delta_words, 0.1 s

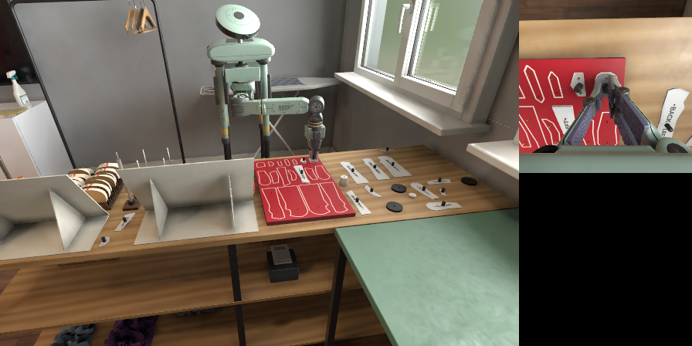R 239 619 1266, 0 100 0, 100 0 10, 9. Base. Camera 666, -2 49 87, 100 4 0

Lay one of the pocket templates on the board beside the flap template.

R down 3 close 9
